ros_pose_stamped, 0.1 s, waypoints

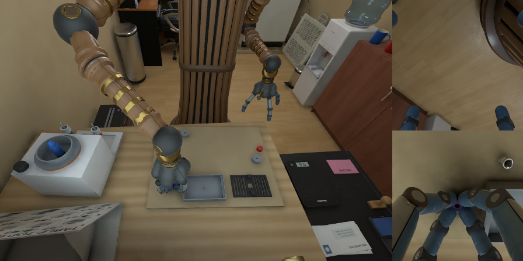R 732 -170 808, 0 0 -100, 68 73 0, 13, tips 0 -16 179, 16 0 179, 0 16 179, -17 0 178. L 201 323 751, 0 11 -99, 20 -97 -10, 195, tips 0 110 179, 110 0 179, 0 -110 179, -110 0 179. Base. Camera 1036 -111 1492, -65 4 -76, 1 100 4
right_pose: {position: {x: 0.7316, y: -0.1705, z: 0.8079}, orientation: {x: -0.365, y: -0.931, z: 0.001, w: 0.001}}
right_gripper: {position: 0.0126}
right_thumb: {thumb_x: 0.0000, thumb_y: -0.0161, thumb_z: 0.1786}
right_index: {index_x: 0.0156, index_y: -0.0002, index_z: 0.1785}
right_middle: {middle_x: -0.0003, middle_y: 0.0162, middle_z: 0.1786}
right_ring: {ring_x: -0.0167, ring_y: 0.0003, ring_z: 0.1785}
left_pose: {position: {x: 0.2008, y: 0.3231, z: 0.7513}, orientation: {x: -0.993, y: -0.102, z: -0.004, w: 0.053}}
left_gripper: {position: 0.1954}
left_thumb: {thumb_x: 0.0000, thumb_y: 0.1098, thumb_z: 0.1788}
left_index: {index_x: 0.1098, index_y: 0.0000, index_z: 0.1788}
left_middle: {middle_x: 0.0000, middle_y: -0.1098, middle_z: 0.1788}
left_ring: {ring_x: -0.1098, ring_y: 0.0000, ring_z: 0.1788}
base: {forward: 0.0000, left: 0.0000, turn_left: 0.000}

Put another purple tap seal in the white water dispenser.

right_pose: {position: {x: 0.7312, y: -0.1708, z: 0.8063}, orientation: {x: -0.367, y: -0.930, z: 0.001, w: 0.000}}
right_gripper: {position: 0.0000}
right_thumb: {thumb_x: 0.0000, thumb_y: -0.0082, thumb_z: 0.1754}
right_index: {index_x: 0.0061, index_y: -0.0002, index_z: 0.1735}
right_middle: {middle_x: -0.0004, middle_y: 0.0053, middle_z: 0.1733}
right_ring: {ring_x: -0.0067, ring_y: 0.0003, ring_z: 0.1734}
left_pose: {position: {x: 0.2007, y: 0.3230, z: 0.7512}, orientation: {x: -0.993, y: -0.102, z: -0.004, w: 0.053}}
base: {forward: -0.0003, left: -0.0004, turn_left: 0.000}
